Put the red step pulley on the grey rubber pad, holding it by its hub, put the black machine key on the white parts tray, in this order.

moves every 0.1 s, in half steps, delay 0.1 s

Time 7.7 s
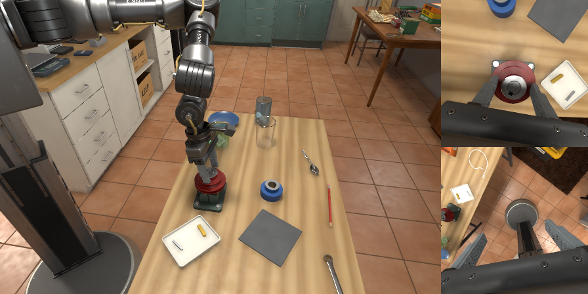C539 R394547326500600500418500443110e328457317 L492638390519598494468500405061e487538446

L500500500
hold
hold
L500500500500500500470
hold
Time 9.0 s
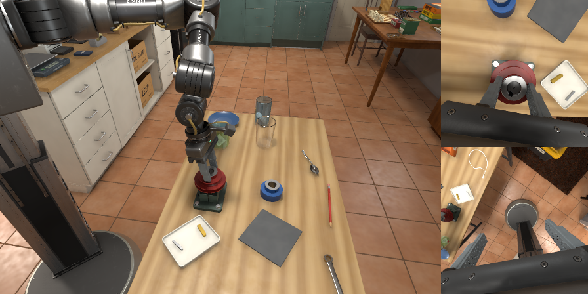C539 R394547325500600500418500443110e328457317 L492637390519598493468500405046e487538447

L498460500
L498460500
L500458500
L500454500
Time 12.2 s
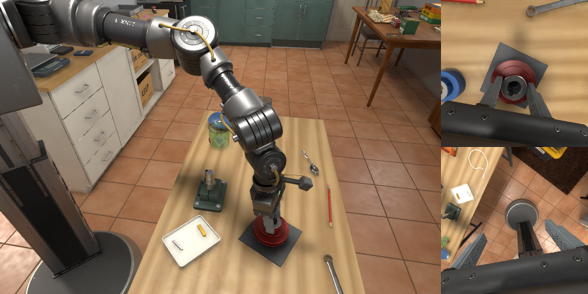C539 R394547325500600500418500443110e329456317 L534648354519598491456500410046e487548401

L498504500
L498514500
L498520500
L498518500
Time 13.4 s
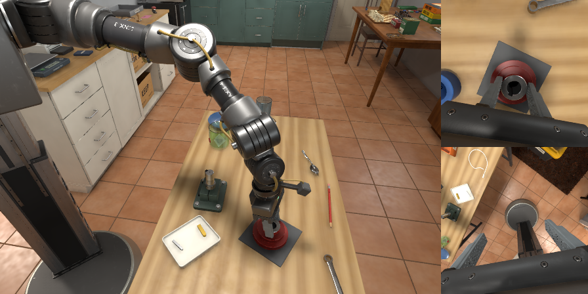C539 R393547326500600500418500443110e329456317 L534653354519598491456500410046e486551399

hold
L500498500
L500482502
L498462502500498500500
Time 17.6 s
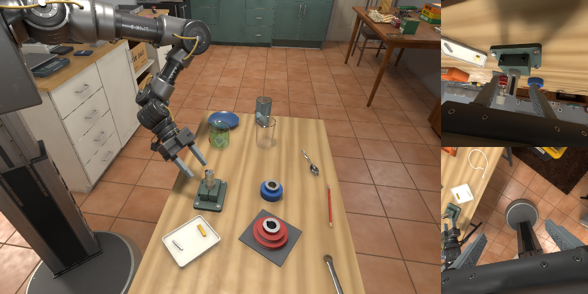C539 R394547325500600500418500443110e329456317 L483640397561567458557500582058e477560464

hold
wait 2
L509504493500500500460
L516508487
L522508485
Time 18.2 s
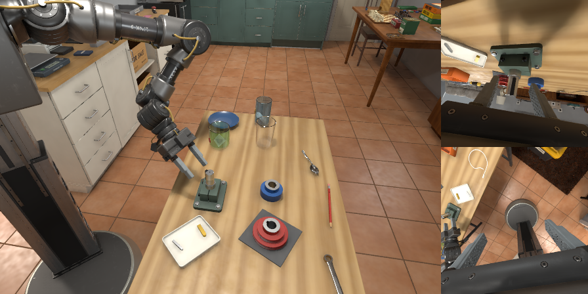C539 R394547325500600500418500443110e329456317 L483641396561567458557500582058e477560464

L518506487
L517504489
L511500492
hold
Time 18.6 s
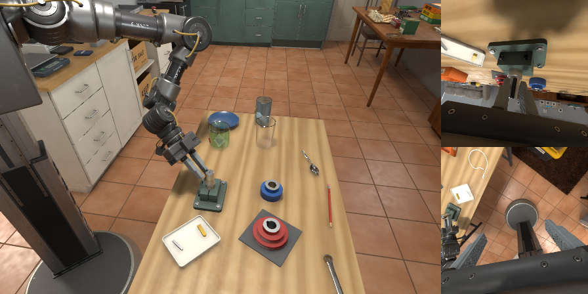C539 R394547325500600500418500443110e329456317 L487642393561567458557500582018e478558463

hold
hold
L500500500
L500500500500500500482
hold
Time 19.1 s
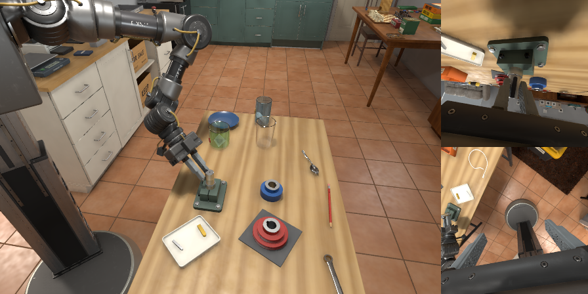C539 R394547326500600500418500443110e329456317 L488642393561567458557500582018e478557463

hold
hold
hold
L502500498
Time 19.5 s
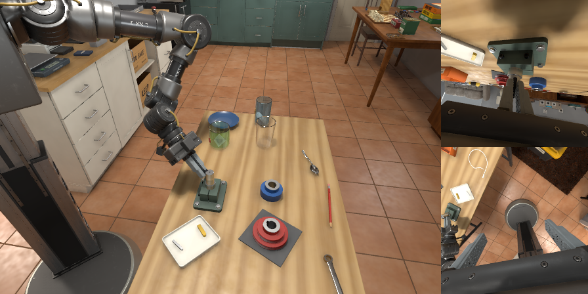C539 R393547326500600500418500443110e329456317 L487642393561567458557500582007e478557464

L500500500
L496500503
L491498505
L483494511
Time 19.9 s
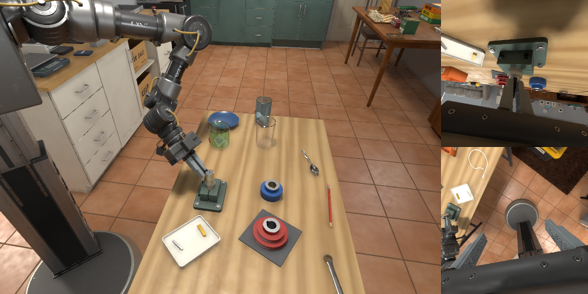C539 R394547325500600500418500443110e329456317 L487642393561567458557500582007e478557464

L480490513
L478488513
L480490513
L487494510
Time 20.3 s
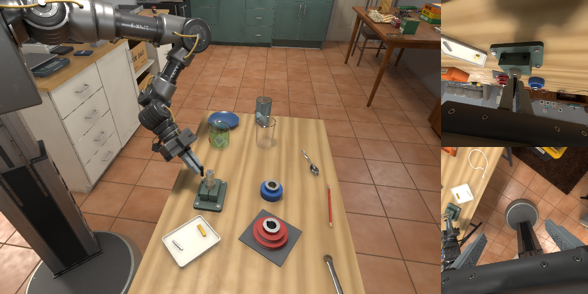C539 R393547326500600500418500443110e329456317 L483640396561567458557500582007e477559464

hold
hold
hold
L496498501506508497500
L492498501511518494500
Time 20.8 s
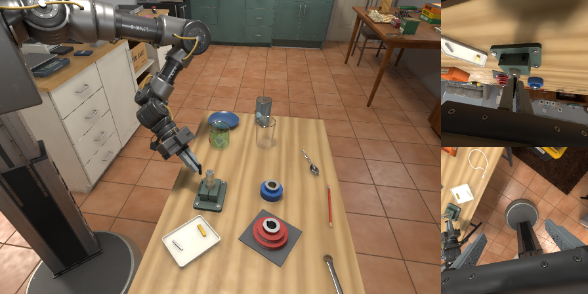C539 R394547326500600500418500443110e329456317 L482640397561567458557500582007e477560464

L488496502521530489500
L484496502526540484500
L482496501532546481500
L482496499534550481500
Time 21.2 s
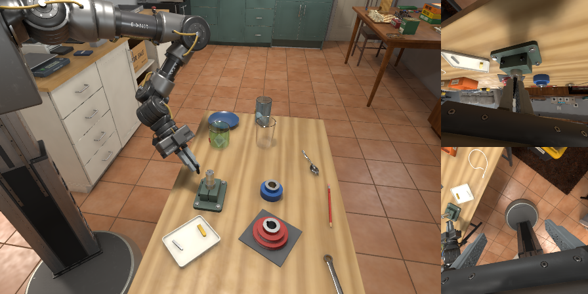C539 R394547326500600500418500443110e329456317 L480639397558568455570486570007e477557466

L485496492534550481500
L488496486534552481500
L493498469535552479500
L499500454535552479500
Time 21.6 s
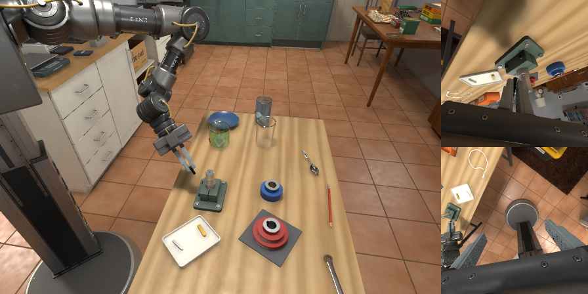C539 R394547326500600500418500443110e329456317 L477639396551572453586463536007e476552469

L503500439535550481500
L508500434535550481500
L508502432535552481500
L508504434535550481500e530500433
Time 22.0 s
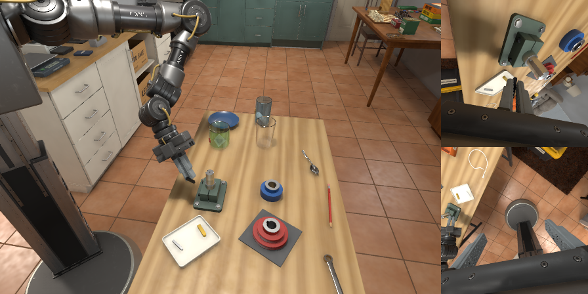C539 R394547326500600500418500443110e329456317 L478639385545576454584446494007e478550466

L507504438535550479500e530502419
L507506442537548474500e530506406
L504508449538546472500e525512399
L505508451538544470500
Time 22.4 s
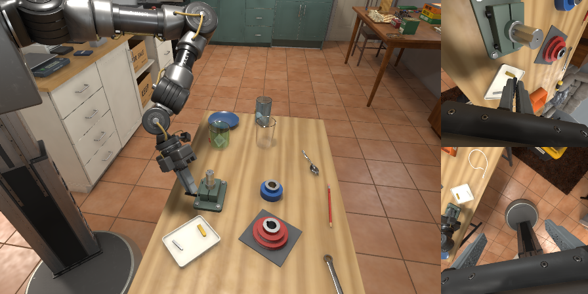C539 R394547326500600500418500443110e329456317 L480639372541580458567441454007e484550452

L503508453538544470500
L503510453536546470500
L503510453536546470500
L503512453536544470500
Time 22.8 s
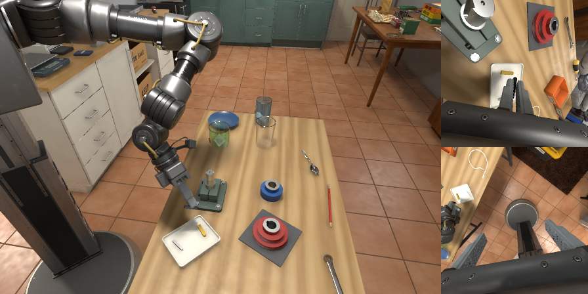C539 R394547325500600500418500443110e329456317 L481641362546582465535447423007e488553431

L502512457536544468500
L503512463536546468500e487502401
L501514469536546470500e485502413
L502516471536544470500e484508421
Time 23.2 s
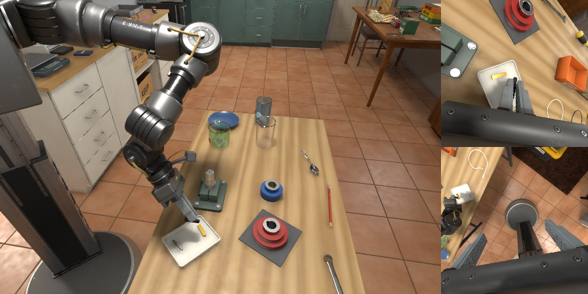C539 R394547325500600500418500443110e329456317 L482643354552580469499465406007e488554412

L502536471534542471500e480522432
L501552469530538473500
L498552476523528480500
L498538486514520488500
